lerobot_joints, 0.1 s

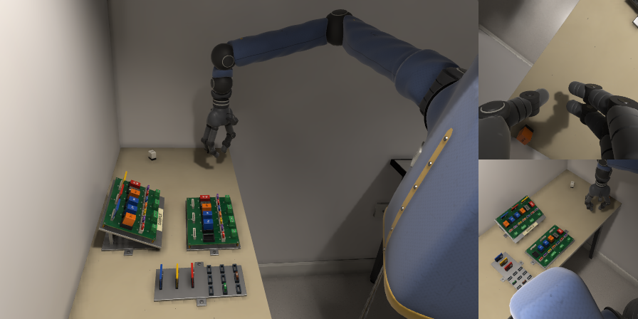R joints 106 56 -117 98 -75 7 69, 759 -464 96, -1 0 -100, 48 88 0, 27, tips 0 -25 177, 15 25 178, -15 24 178. Torso joints 704. Base. Camera 312 745 748, 25 -84 -47, -94 -32 7
{"j1.pos": 105.7, "j2.pos": 55.6, "j3.pos": -117.3, "j4.pos": 97.5, "j5.pos": -75.1, "j6.pos": 6.9, "j7.pos": 69.3, "grip.pos": 18, "thumb_x.pos": 0.0, "thumb_y.pos": -25.1, "thumb_z.pos": 176.6, "index_x.pos": 15.2, "index_y.pos": 24.5, "index_z.pos": 178.4, "middle_x.pos": -15.2, "middle_y.pos": 23.7, "middle_z.pos": 178.0, "t1.pos": 704.1, "forward.pos": 0.0, "left.pos": 0.0, "turn_left.pos": 0.0}

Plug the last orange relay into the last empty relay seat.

{"j1.pos": 104.6, "j2.pos": 57.1, "j3.pos": -116.9, "j4.pos": 91.9, "j5.pos": -75.1, "j6.pos": 6.7, "j7.pos": 78.4, "grip.pos": 17, "thumb_x.pos": 0.0, "thumb_y.pos": -25.1, "thumb_z.pos": 176.7, "index_x.pos": 15.2, "index_y.pos": 24.4, "index_z.pos": 178.4, "middle_x.pos": -15.2, "middle_y.pos": 23.8, "middle_z.pos": 177.9, "t1.pos": 705.2, "forward.pos": 0.0, "left.pos": 0.0, "turn_left.pos": 0.0}
